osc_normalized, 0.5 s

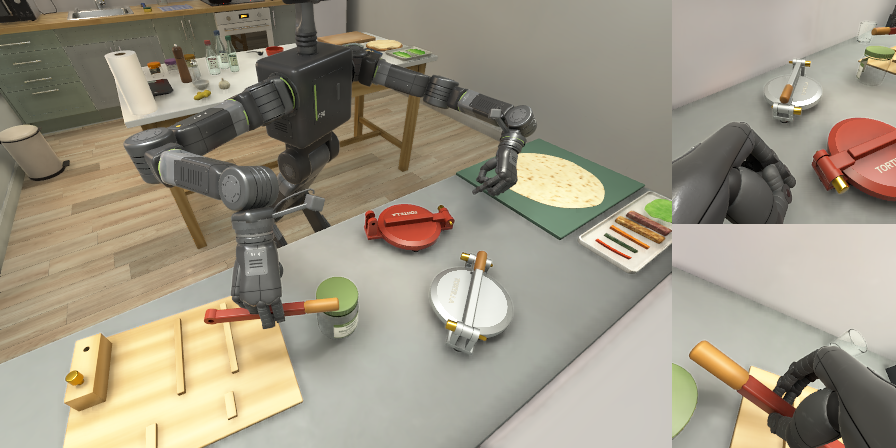R 417 -617 1105, -2 2 -100, 68 -73 -3, 12, tips 16 32 124, 23 60 125, 6 59 125, -10 42 56, -22 42 51. L 582 17 1054, -44 -37 -82, -65 76 0, 0, tips 21 -44 80, 17 -48 124, 6 -44 74, -10 -40 66, -22 -38 60. Base. Camera 688 -795 1593, -44 59 -68, 81 59 -1

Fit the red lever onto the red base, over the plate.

[0.073, 0.742, 0.005, 0.032, 0.026, 0.009, 1.00, 0.000, 0.000, 0.000, 0.000, 0.000, 0.000, 0.000, 0.000, 0.000, 0.000, 0.000, 0.000, 0.000, 0.000, 0.000, 0.003, 0.004, 0.002, 0.000, 0.000, 0.000, 1.00, 0.000, 0.000, 0.000, 0.000, 0.000, 0.000, 0.000, 0.000, 0.000, 0.000, 0.000, 0.000, 0.000, 0.000, 0.000, 0.000, 0.000, 0.000]
